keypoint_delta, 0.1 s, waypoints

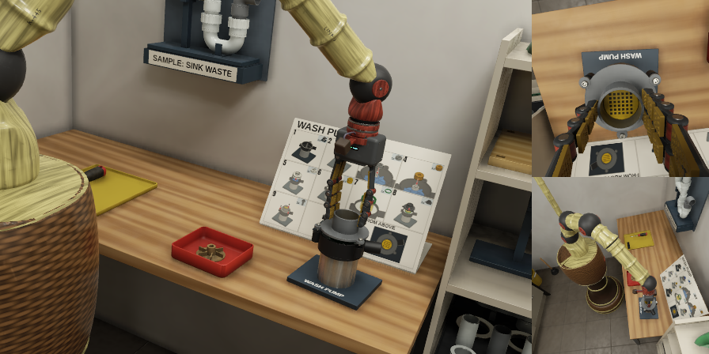R 229 489 1120, 0 100 0, -84 0 54, 56. Base. Camera 666, 4 36 93, 99 -11 0

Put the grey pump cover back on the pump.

R500499502496499500503500495 B500499500
